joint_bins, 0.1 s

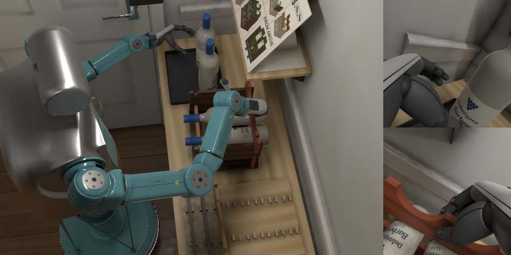R joints 68 12 -68 70 28 -72 77, 633 -55 199, 8 21 -98, 95 -31 1, 7, tips 16 36 125, 24 57 126, 7 58 125. L joints 5 13 16 87 46 -25 39, 556 369 121, 72 -56 -41, -62 -79 0, 87, tips 15 4 124, 21 -98 126, 4 -98 125. Torso joints 394. Base. Camera 130 -742 1671, 17 43 -89, 93 -37 0

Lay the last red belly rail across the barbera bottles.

128 128 128 128 128 128 128 0 128 128 128 128 128 128 128 128 128 128 128 128 128 128 128 128 233 128 128 128 128 128 128 128 128 128 128 128 128 128
